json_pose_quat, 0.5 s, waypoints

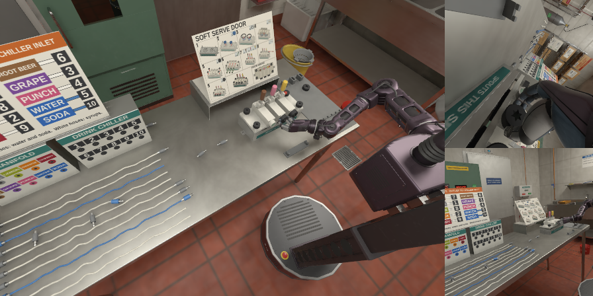R 454 151 920, 94 25 -25, -26 97 0, 33, tips 13 16 104, 20 61 105, 5 62 105, -8 36 47, -18 35 42. Base. Camera -60 638 1703, 48 -18 -86, -29 -96 4
{"arm": {"position": [0.454, 0.151, 0.920], "rotation": [0.607, -0.103, 0.784, 0.078], "gripper": 0.033, "thumb": [0.013, 0.016, 0.104], "index": [0.020, 0.061, 0.105], "middle": [0.005, 0.062, 0.105], "ring": [-0.008, 0.036, 0.047], "little": [-0.018, 0.035, 0.042]}, "base": [0.000, 0.000, 0.000]}

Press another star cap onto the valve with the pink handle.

{"arm": {"position": [0.455, 0.150, 0.920], "rotation": [0.608, -0.102, 0.783, 0.078], "gripper": 0.043, "thumb": [0.013, 0.009, 0.104], "index": [0.020, 0.066, 0.105], "middle": [0.006, 0.068, 0.106], "ring": [-0.008, 0.035, 0.048]}}
